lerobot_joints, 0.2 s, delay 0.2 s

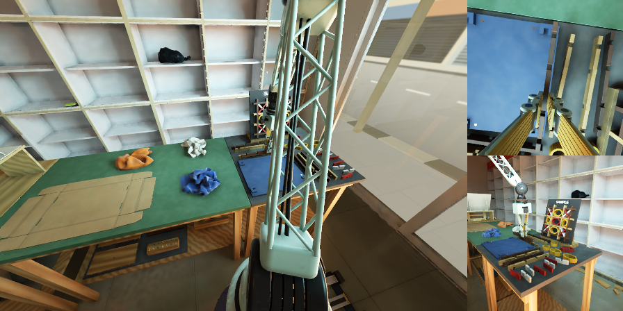R joints 58 32 110 0 37 -113, 408 -606 87, 1 -2 -100, 82 -57 2, 11. Torso joints 28. Base. Camera 37 146 651, 52 -60 -61, -75 -66 0
{"j1.pos": 58.0, "j2.pos": 31.7, "j3.pos": 109.9, "j4.pos": -0.2, "j5.pos": 37.2, "j6.pos": -113.3, "grip.pos": 6, "t1.pos": 28.1, "forward.pos": 0.0, "left.pos": 0.0, "turn_left.pos": 0.0}

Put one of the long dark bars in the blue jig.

{"j1.pos": 58.4, "j2.pos": 32.4, "j3.pos": 112.1, "j4.pos": 0.2, "j5.pos": 35.9, "j6.pos": -114.5, "grip.pos": 0, "t1.pos": 28.0, "forward.pos": -0.1, "left.pos": 0.0, "turn_left.pos": 0.0}
